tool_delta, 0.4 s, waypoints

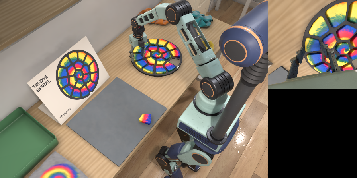R 28 1189 1156, 0 100 0, 87 0 50, 67. Base. Camera 1224, 0 80 60, 100 0 0

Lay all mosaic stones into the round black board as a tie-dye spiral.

R494499473500499503508 B500500500
